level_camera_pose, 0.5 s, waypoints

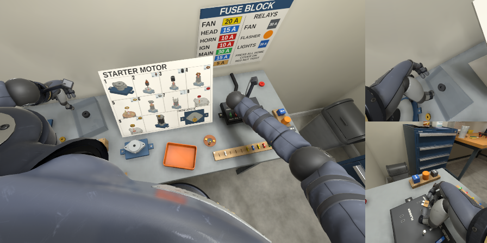R 352 681 390, 30 85 43, 82 0 -57, 16, tips 17 25 106, 17 69 108, 6 43 74, -10 40 66, -22 39 60. L -440 548 369, 0 100 0, 32 0 -95, 44, tips 15 -17 124, 23 -77 125, 6 -76 125, -10 -40 66, -21 -39 60. Base. Head 23 63. Camera 708, 0 89 45, 100 0 0
R588670347530585543582500443016t500500500i500500500m500500500r500500500l500500500 L390637342500600500532500405044t500500500i500500500m500500500r500500500l500500500 B500500500 E500500

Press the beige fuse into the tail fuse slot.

R588671348530585543582500443007t500505500i501491500l501500500 Lm500501500l501500500
